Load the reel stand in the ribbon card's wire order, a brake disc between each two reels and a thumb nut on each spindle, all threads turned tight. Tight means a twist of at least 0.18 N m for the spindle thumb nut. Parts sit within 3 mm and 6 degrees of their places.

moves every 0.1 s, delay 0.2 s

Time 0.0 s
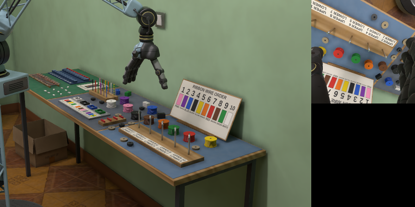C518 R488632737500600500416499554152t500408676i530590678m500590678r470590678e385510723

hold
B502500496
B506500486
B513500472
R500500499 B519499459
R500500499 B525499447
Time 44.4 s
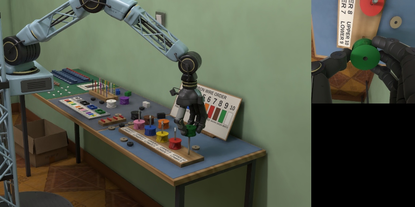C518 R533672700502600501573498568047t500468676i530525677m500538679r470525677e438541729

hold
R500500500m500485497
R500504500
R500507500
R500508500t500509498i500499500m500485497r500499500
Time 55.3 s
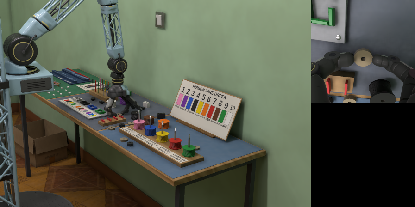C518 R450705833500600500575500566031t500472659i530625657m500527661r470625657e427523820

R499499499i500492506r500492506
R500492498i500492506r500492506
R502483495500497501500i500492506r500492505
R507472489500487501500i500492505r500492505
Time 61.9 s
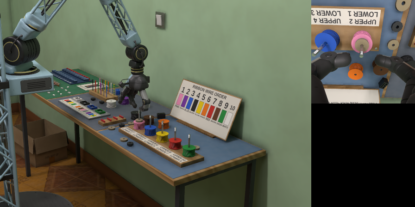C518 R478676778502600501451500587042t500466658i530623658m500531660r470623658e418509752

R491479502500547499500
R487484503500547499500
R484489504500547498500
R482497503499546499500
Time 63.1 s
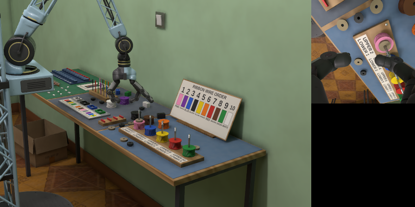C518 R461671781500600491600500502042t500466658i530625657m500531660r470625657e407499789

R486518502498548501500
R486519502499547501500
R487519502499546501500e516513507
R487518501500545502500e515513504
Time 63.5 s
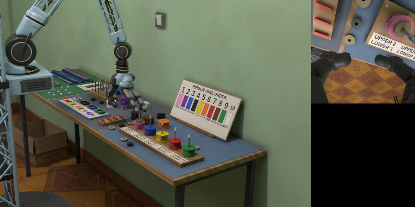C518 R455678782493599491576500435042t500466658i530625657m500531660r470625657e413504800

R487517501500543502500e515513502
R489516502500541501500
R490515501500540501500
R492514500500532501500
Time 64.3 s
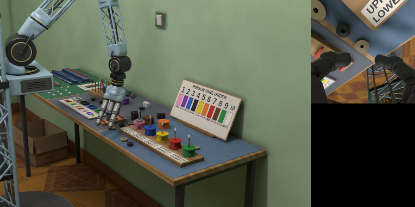C518 R446692783485599503473499404042t500466658i530625657m500531660r470625657e425514802

hold
hold
hold
R500509501
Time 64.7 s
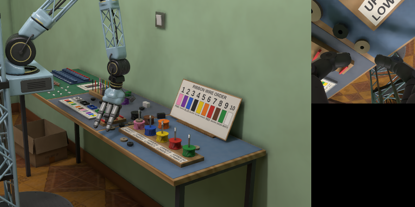C518 R445695783485599504471500404042t500466658i530625657m500531660r470625657e427515800

R500519502
R500523501
R500520500
R499514500
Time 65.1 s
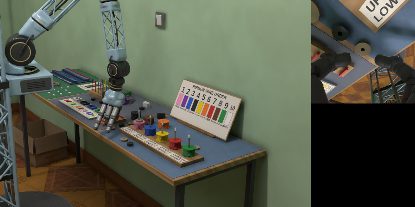C518 R445699784485599504471500404042t500466658i530625657m500531660r470625657e430518799

R500509500
R500504500
Rm500500501
hold
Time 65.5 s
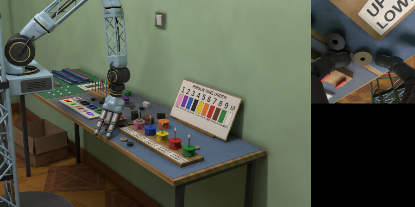C518 R444705784485599504471500404041t500466658i530625657m500531659r470625657e435523796

hold
R501502500500500500500t500504500m500498501
Rt500508500m500494501
Rt500501500m500491501
Rm500489501
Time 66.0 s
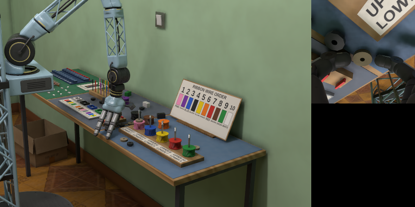C518 R444705784485599504471499404040t500467658i530625657m500531659r470625657e435523797

R501501499t500500499m500497501
Rt500503499i500498502m500501500r500498501
Rt500505498i500495505m500500499r500495505
Rt500506498i500493506m500498498r500493506
Ri500492507r500492506
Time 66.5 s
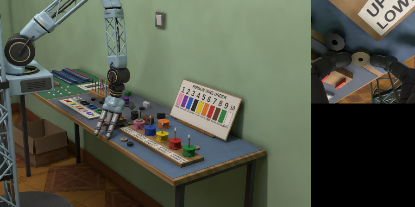C518 R444705784485599504471499404031t500468658i530625657m500522659r470624658e435523797

R501498499t500508498m500495499r500492506
R502487498i500492507r500492506
R505472496i500490508r500492505
R514456492501501500500i500490507m500494498r500492505
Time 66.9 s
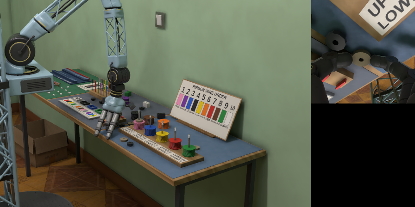C518 R444705784485599503471499404030t500469658i530622659m500522658r470615665e435523798

R524447487501502500500i500492505r500492505
R536448480500503501500i500494504m500492497r500492505
R544455475500503501500i500493504r500492505
R551463472500503501500i500493504r500495503
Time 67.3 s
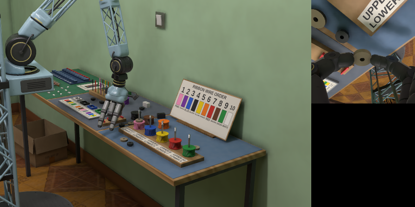C518 R450689781486599505470500405028t500472658i530609669m500523659r470606671e424513801

R554468470500504500500i500495503
R555474468500504500500i500495502
R554481469500503500500
R544496475
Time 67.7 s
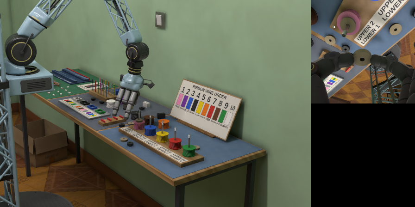C518 R470672770485599506465500406028t500472658i530602673m500523659r470599675e421510800

R530509483499501500500i500496502
R514511492
Rt500503499i500496502m500495498
Ri500499500m500496498r500500499
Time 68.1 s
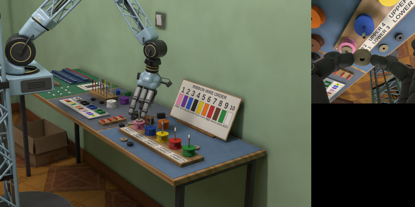C518 R488669760485599506462500407028t500472658i530598675m500523659r470599675e430517796

R500499500500500499500t500502500i500504498m500497499r500503498
R502501500i500508496r500504497
R505508498i500509495r500506497
R509515496i500507496r500505497
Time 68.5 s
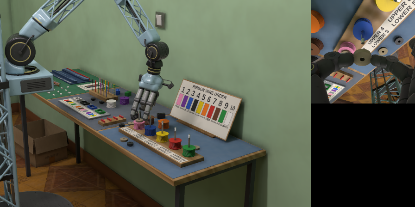C518 R489671759485599506462500407028t500472658i530595676m500523659r470598675e431518796

R507516496
R503512498i500503498r500503498
R500508500
R500507500
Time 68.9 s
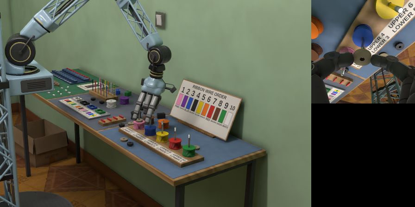C518 R492675758485599506462500407029t500471659i530604671m500523660r470604672e435522795

R500504500
hold
hold
R500504500
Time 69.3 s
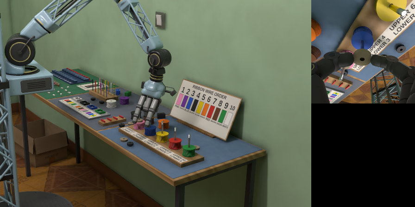C518 R492678758485599506462500407029t500471659i530606670m500523660r470606670e436524795

R500508500
R500509500
R500506500
R500504500
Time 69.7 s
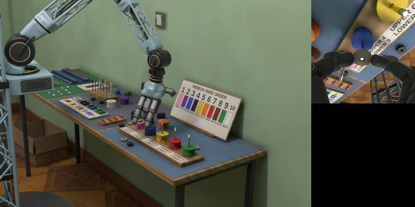C518 R492680758485599506462500407029t500471659i530607670m500523660r470606670e437525795

R500506500
R500515500
R500523500
R500524500
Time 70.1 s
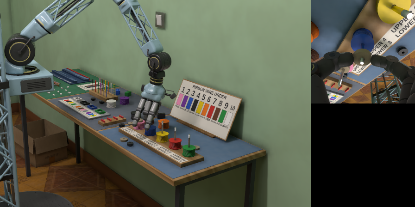C518 R492683758485599506462500407029t500471659i530607670m500523660r470606670e438526795

R500518500
R500509500
hold
Rm500495498
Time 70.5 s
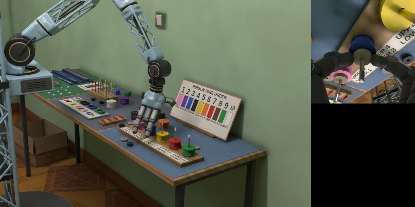C518 R492691758485599506462500407029t500471659i530607670m500523660r470607670e443532794

Rt500503499i500499501r500499501
Rt500502499i500498501r500498501
Rt500501500i500499500m500498500r500499500
Rt500499500i500501499m500501500r500501500
hold
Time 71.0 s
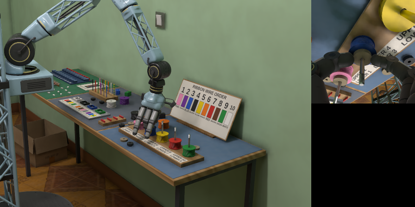C518 R492692758486599506462500407029t500472658i530605671m500523660r470605671e443532793

Rt500498500m500501500
Rm500501500r500499500
Rt500496500m500503500
Rt500492501i500506497m500509500r500506496
Rt500490501i500510494m500512500r500512492
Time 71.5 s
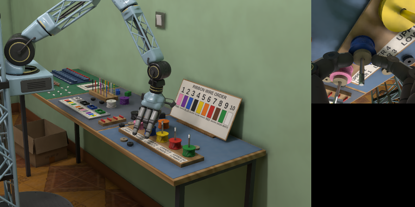C518 R492692758486599506462500407031t500470658i530607670m500525660r470607671e443532793

Rt500491501i500511493m500511500r500514490
Rt500493501i500511492m500507500r500511491
Rt500499500i500508493m500500501r500508494
Rt500503499i500505495m500497500r500505496
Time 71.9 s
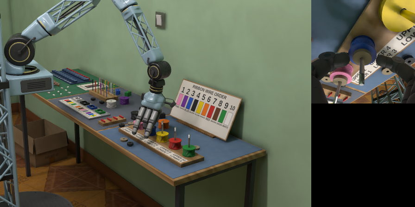C518 R492692758486599506462500407050t500462658i530615664m500535660r470616664e443532793

Ri500502498
Ri500503497m500498500
Rt500502500i500503497
Ri500505496
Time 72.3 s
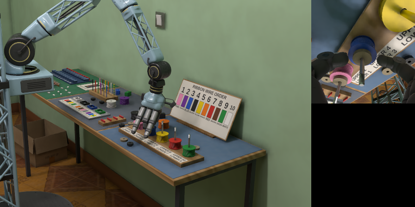C518 R492692758485599506462500407051t500461658i530620661m500536660r470624657e443532794

Rm500498500
Rt500500501m500499500
R500500500500501500500t500501500i500502498m500496499r500499501
Ri500502498m500499500r500500499
Rt500499501
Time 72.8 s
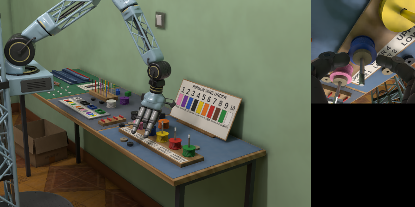C518 R492692758485599506462500408046t500464658i530623659m500533660r470625657e443532794

Rt500501499m500498499r500500499
R500498499t500503499i500499500m500494498r500499501
R501488499t500505498i500495504m500492497r500496503
R504475497500498500500t500501500i500504496m500501501r500506495
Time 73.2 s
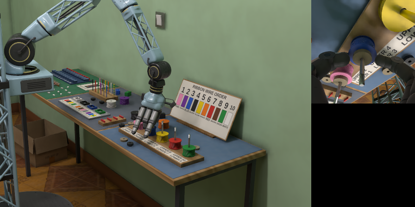C518 R492692758486599506461500408044t500464658i530621660m500531659r470620661e443532794

R513462491500493499500t500501501r500505496
R525457484500488498500t500500501i500511491r500510492
R536462477499482498500m500502501r500505496
R544471473499477497500i500505496
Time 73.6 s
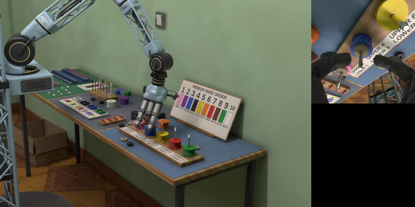C518 R496680755486599505468500405040t500466658i530619662m500530660r470621660e439527793

R548481470499473497500i500503497
R550488468500471496500
R551496468500470495500i500501499
R551504468501469495500
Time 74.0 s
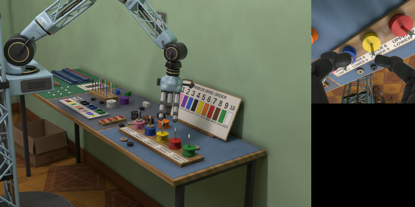C518 R512670745489599500496500400041t500467658i530624658m500531660r470624657e440528787

R547517470501470495500
R542531473501472495500
R531544480502476496500
R521550487502480496500
